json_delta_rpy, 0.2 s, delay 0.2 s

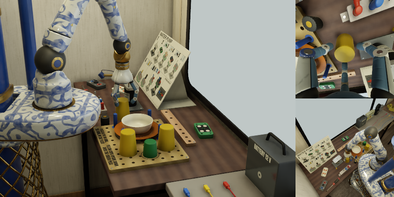R 296 244 83, -1 -1 -100, 50 87 -1, 67, tips 0 -41 146, 36 21 146, -36 21 146. Base. Camera 470 -1450 799, -3 92 -38, 100 4 0

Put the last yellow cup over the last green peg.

{"arm": {"position": {"x": -0.1, "y": 0.4, "z": -0.8}, "grip": 0.38, "thumb": {"thumb_x": 0.0, "thumb_y": 2.8, "thumb_z": 0.0}, "index": {"index_x": -2.1, "index_y": -1.1, "index_z": 0.0}, "middle": {"middle_x": 2.1, "middle_y": -1.3, "middle_z": 0.0}}}
